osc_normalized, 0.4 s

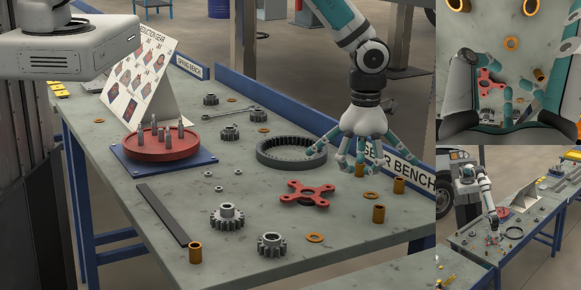R 679 84 77, -1 0 -100, -10 -100 0, 43, tips 0 -31 133, 113 -37 129, 17 23 132, -17 23 132, -113 -37 129. Base. Camera 575 -1079 584, -16 92 -37, 99 17 -2

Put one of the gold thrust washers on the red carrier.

[0.156, 0.143, -0.193, -0.004, -0.012, -0.486, 0.46, 0.000, 0.011, -0.001, 0.003, 0.001, -0.006, -0.002, 0.005, -0.002, 0.002, 0.005, -0.002, -0.003, 0.001, -0.006, 0.000, 0.000, 0.000]
